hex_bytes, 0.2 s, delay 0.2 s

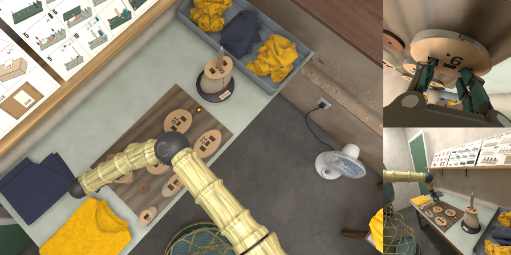R -343 1387 185, 49 74 47, -69 -1 73, 55. Base. Camera 1452, -1 97 26, 100 1 0

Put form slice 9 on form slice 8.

8037FC7FE800800800AAC800800800
